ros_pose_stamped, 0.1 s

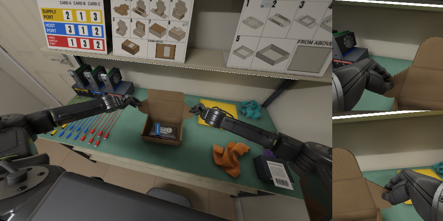R 574 -29 192, 20 66 -73, 94 -34 -5, 0, tips 12 32 104, 17 42 105, 2 43 105, -11 43 103, -23 40 92. L 553 284 192, 27 -63 -73, -89 -46 7, 0, tips 12 -32 104, 18 -43 106, 3 -43 106, -11 -43 102, -23 -40 92. Base. Head 13 50. Camera 129 19 696, 63 15 -77, 23 -97 0
right_pose: {position: {x: 0.5743, y: -0.0293, z: 0.1924}, orientation: {x: -0.767, y: -0.525, z: -0.288, w: 0.231}}
right_gripper: {position: 0.0000}
right_thumb: {thumb_x: 0.0120, thumb_y: 0.0322, thumb_z: 0.1040}
right_index: {index_x: 0.0171, index_y: 0.0425, index_z: 0.1052}
right_middle: {middle_x: 0.0024, middle_y: 0.0432, middle_z: 0.1050}
right_ring: {ring_x: -0.0110, ring_y: 0.0434, ring_z: 0.1028}
right_little: {little_x: -0.0232, little_y: 0.0402, little_z: 0.0918}
left_pose: {position: {x: 0.5532, y: 0.2836, z: 0.1918}, orientation: {x: 0.800, y: -0.474, z: 0.297, w: 0.217}}
left_gripper: {position: 0.0000}
left_thumb: {thumb_x: 0.0125, thumb_y: -0.0323, thumb_z: 0.1039}
left_index: {index_x: 0.0184, index_y: -0.0429, index_z: 0.1055}
left_middle: {middle_x: 0.0028, middle_y: -0.0429, middle_z: 0.1057}
left_ring: {ring_x: -0.0106, ring_y: -0.0429, ring_z: 0.1022}
left_little: {little_x: -0.0230, little_y: -0.0397, little_z: 0.0918}
base: {forward: 0.0000, left: 0.0000, turn_left: 0.000}
head: {pan: 0.231, tilt: 0.871}

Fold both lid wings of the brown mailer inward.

right_pose: {position: {x: 0.5559, y: -0.0128, z: 0.1919}, orientation: {x: -0.807, y: -0.456, z: -0.321, w: 0.194}}
right_thumb: {thumb_x: 0.0150, thumb_y: 0.0491, thumb_z: 0.0972}
right_index: {index_x: 0.0166, index_y: 0.0332, index_z: 0.1012}
right_middle: {middle_x: 0.0033, middle_y: 0.0376, middle_z: 0.1022}
right_ring: {ring_x: -0.0100, ring_y: 0.0387, ring_z: 0.1009}
right_little: {little_x: -0.0232, little_y: 0.0401, little_z: 0.0918}
left_pose: {position: {x: 0.5383, y: 0.2656, z: 0.1922}, orientation: {x: 0.837, y: -0.401, z: 0.330, w: 0.174}}
left_thumb: {thumb_x: 0.0147, thumb_y: -0.0491, thumb_z: 0.0968}
left_index: {index_x: 0.0164, index_y: -0.0339, index_z: 0.1015}
left_middle: {middle_x: 0.0036, middle_y: -0.0376, middle_z: 0.1028}
left_ring: {ring_x: -0.0101, ring_y: -0.0396, ring_z: 0.1010}
left_little: {little_x: -0.0235, little_y: -0.0402, little_z: 0.0917}
base: {forward: 0.0000, left: 0.0001, turn_left: -0.001}
head: {pan: 0.230, tilt: 0.870}
